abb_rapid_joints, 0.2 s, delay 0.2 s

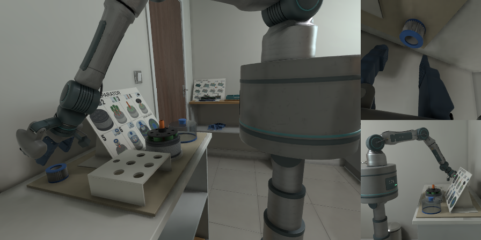R joints -53 76 73 60 -18 -42, 563 592 957, 60 34 -73, -50 87 -1, 70. Torso joints 451. Base. Camera -93 702 1177, 63 -74 -23, -77 -64 -6
MoveAbsJ [-52.9,75.7,72.6,60.2,-18.3,-41.9], vmax, fine, tool0;
g_MoveTo 69.9;
Set_torso [450.7];
Set_base [0.0,0.0,0.0];

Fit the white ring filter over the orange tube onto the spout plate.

MoveAbsJ [-52.8,76.0,72.0,59.5,-18.5,-41.4], vmax, fine, tool0;
